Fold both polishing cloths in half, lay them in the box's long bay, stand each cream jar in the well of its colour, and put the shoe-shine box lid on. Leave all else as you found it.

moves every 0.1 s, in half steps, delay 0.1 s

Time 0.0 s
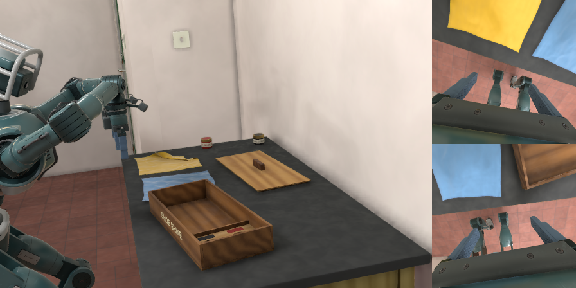C515 R415605639500600500531500405110e400563566 L397614722501600500530500405110e349571779

hold
B504502498
B514509493
B528517487
B540523482
B547527480
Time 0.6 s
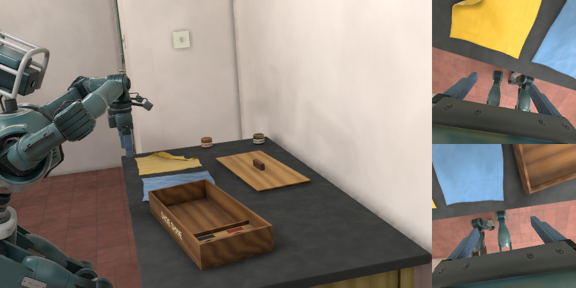C515 R420605643500600500528500404110e402563570 L404614727501600500528500404110e355571783

B548528479
B544526480
B535521483
B523514489
B509506495
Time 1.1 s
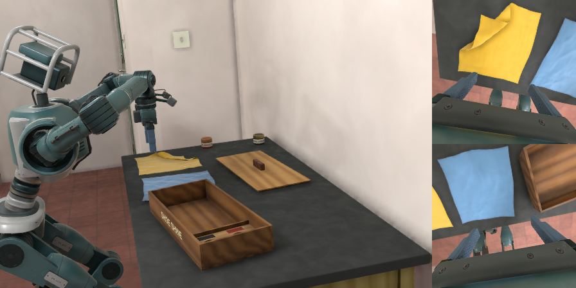C515 R438605656500600500521500402110e415563584 L428614740501600500521499402110e386571801

hold
hold
hold
hold
hold
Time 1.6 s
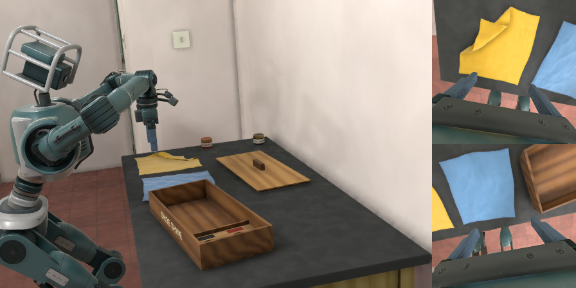C515 R437605655500600500521500402110e415563584 L428614740501600500521500402110e386571801

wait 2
L499502496498500501500
L496502489493498503500
L492502479488496507500
L488502470484494508500e500500500
L485504461478492511500e498498501
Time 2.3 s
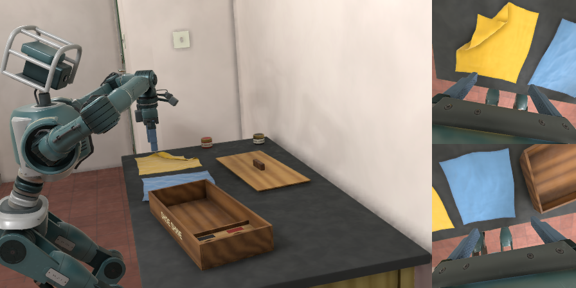C515 R438605655500600500521500402110e415563584 L427614737499600495522495403110e386572801

L481500456473488513500e497504503
L480496448468486517500e498508505
L479492440465482520500e498508505
L477484434462478523500e498508505
L480474431458476529500e498508505
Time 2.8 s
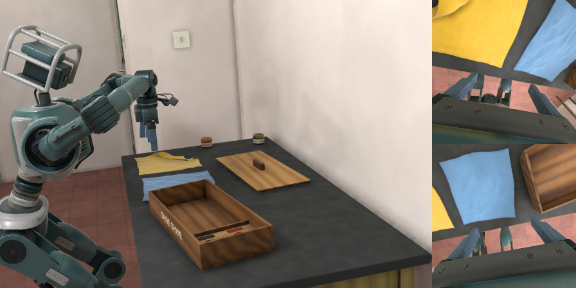C515 R438605655500600500521500402110e415563584 L422614724488594469535475410110e386573802

L483464429455472533500e498510505
L489454427452466536500e496512506
L499442430449462541500e496512506
L512432436450458547500e498512505
L525424443450454554500e495512508
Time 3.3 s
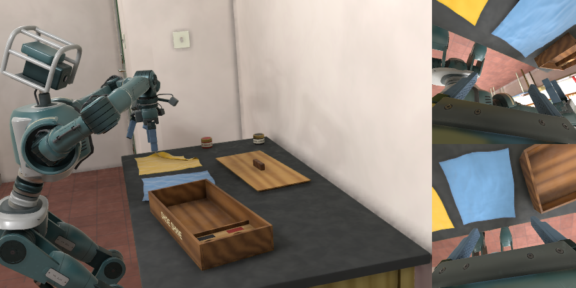C515 R438605655500600500521500402110e415563584 L419601704477561424572458444110e385576804

L540418454450450558500e495514508
L558418467449448563500e495516508
L577424483451446568500e495516508
L595436502452444574500e495518508
L606450519453442578500e493516509
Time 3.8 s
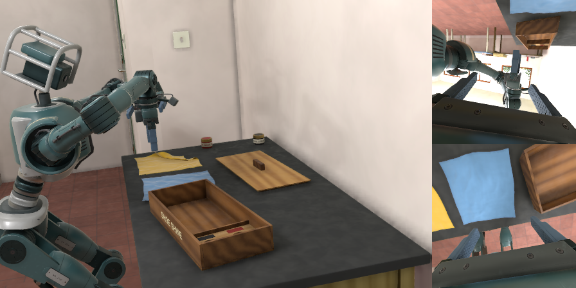C515 R438605655500600500521500402110e415563584 L434580695499511401600498499110e384579805

L615472537455442584500e491514510
L619498553457442588500e494514507
L618526566458442591500e494516507
L610554573461442594500e496518506
L600574577469442591500e500510500
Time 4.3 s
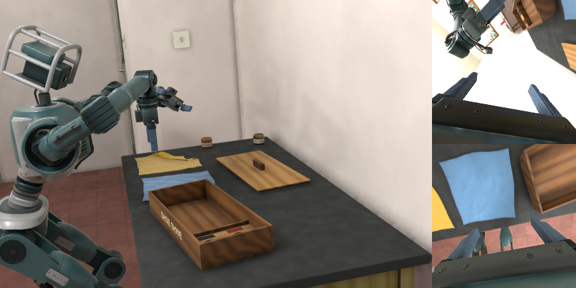C515 R438605655500600500521500402110e415563584 L465579708552493415559575530110e382583807

L587578569483442579500e507496495
L570578559498448567500e518486485
L551572553508452559500e519478482
L531574552513456557500e518472480
L509570552515460556500e519472478
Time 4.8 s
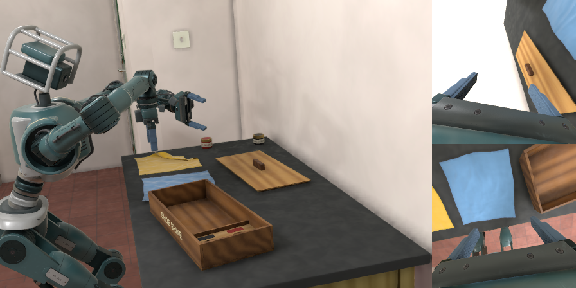C515 R438605655500600500521500402110e415563584 L483597723579528445489594532110e385580805

L494564558513460557500e514474482
L485552572513458555500
L477536586509456552500
L469522591507456551500
L460512586505458547500
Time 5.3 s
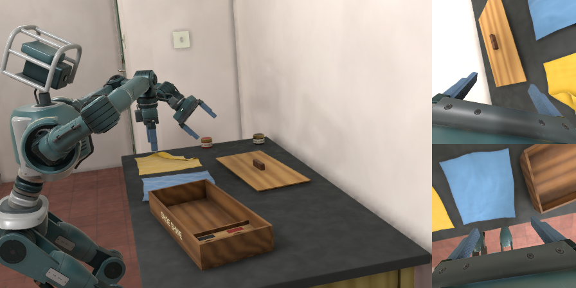C515 R438605655500600500521500402110e415562584 L482613741568571479434571525110e387574801

L452504574505462545500
L445498564501466542500
L444492554501472540500e492478497
L444486545500476539500
L446484534500478534500
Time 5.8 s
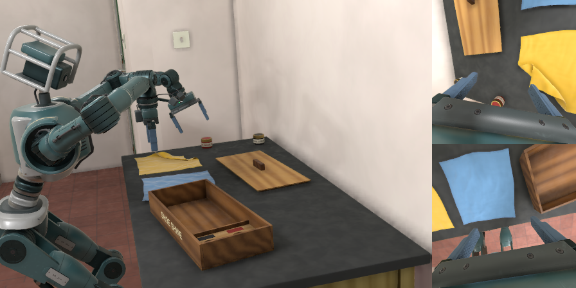C515 R438605655500600500521500402110e415563584 L467613761533594499406533497110e385567800

L450484526499482530500
L455482522499486526500
L460482518499488524500
L465484514499490520500
L474486510499492515500e497488497
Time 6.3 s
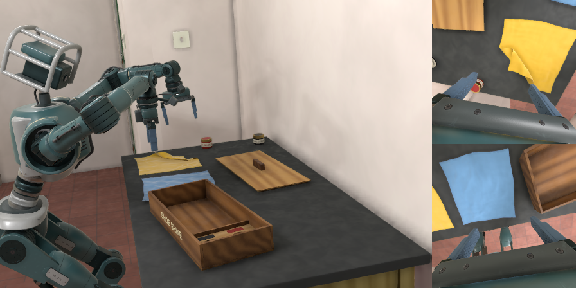C515 R438605655500600500521500402110e415563584 L455609767508600501402508483110e384565800

L479488508498494511500e497488497
L486492503499496509500
L493496503
hold
hold
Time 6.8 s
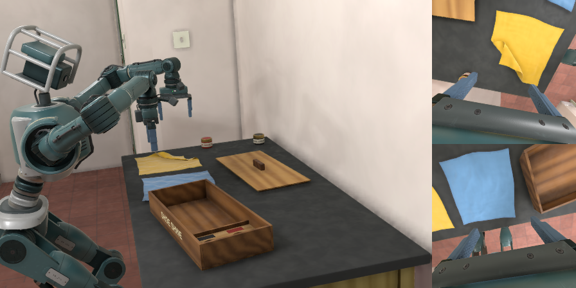C515 R438605655500600500521500402110e415563584 L451607768500600500402500479110e383564800

R501502515500508500497 L500508500500500500484
R501506532500518500492 L500516500500500500468
R503508546500528500500 L500520500
R504510554500534500495 L500518500500502500463
R503510559500536500500 L500520500
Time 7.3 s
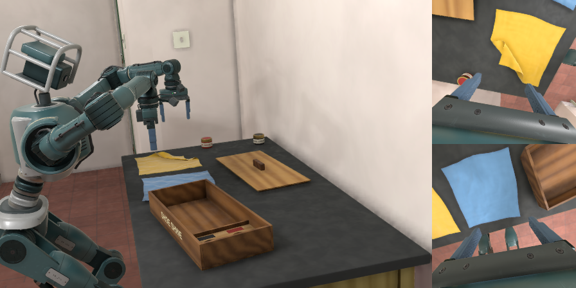C515 R438606663500600500506500400098e419560592 L451610768500600500402500479085e383565801

R504510561500536500495e518476553 L500522500500500500467
R503510559500536500500 L500526500
R503510559502536499495 L500528500500500500470
R503512559502536499500 L500530500
R503512559500536500495 L500532500500500500477
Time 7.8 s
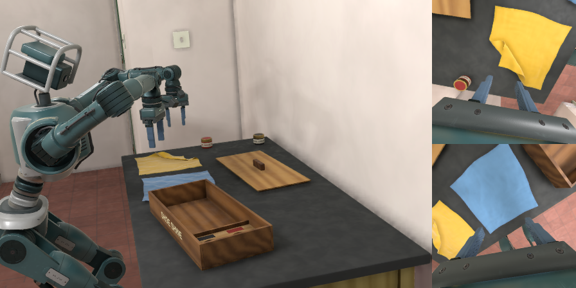C515 R439609678500600500472500404087e424555606 L451616768500600500402500479040e384568802

R503510559500536500500 L500532500
R504510561502536499495e507486557 L498532501500500500489
R503510559502536499500e505486558 L500530500e501504502
R503508559500536500495e505490558 L500530500500500500494
R503510559500536500500e503492559 L500528500
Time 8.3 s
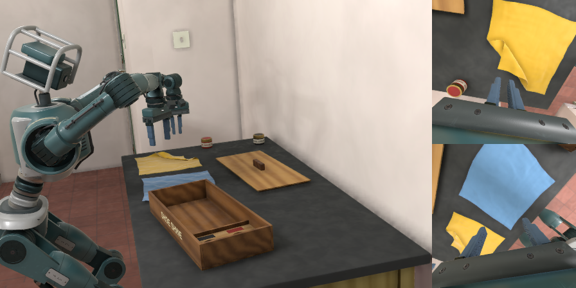C515 R440612693500600500444500417077e426552619 L451624769500600500402500479016e384570803

R503512559500536500495 L500530500
R505510558500536500500 L500530500
R505510558502536499495 L500528500
R503510559502536499500 L498526501
R503512559500536500495 L498526501500500500503
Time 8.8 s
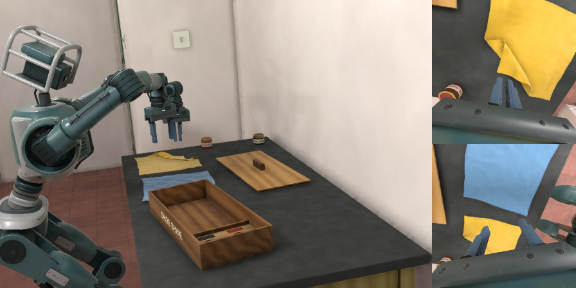C515 R441615709500600500420500440062e427551635 L451632768500600500402500479009e384573803

R503516559500536500500 L500526500500500500503
R503524557500534500496 L500526500500500500497
R503546552502532499500 L500520500
R503570546502528499500e501526551 L500516500
R501584532500520500500 L500514500
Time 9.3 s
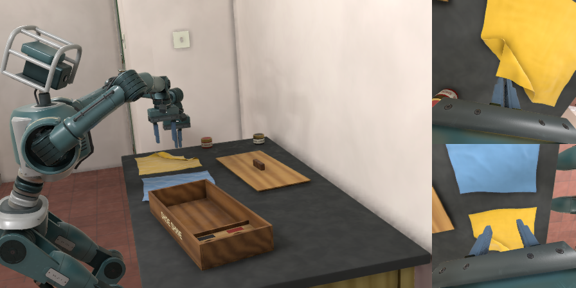C515 R442621724500600500405500469053e427555651 L451638769500600500402500479005e385576804

R500584517500510500500 L500514500
R500570506 L500512500
R500550500 L499510498
R500524500 L499506498
R500508500 L500502500
